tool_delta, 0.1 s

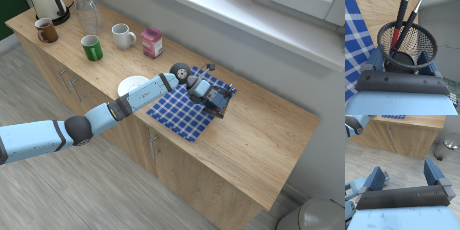R -120 525 -70, 24 56 79, 96 -2 -27, 94. L 148 728 550, 76 53 -37, 25 -77 -58, 79. Camera 1557, -1 82 57, 100 2 0

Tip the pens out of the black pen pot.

R500500500 L497475476500493483492
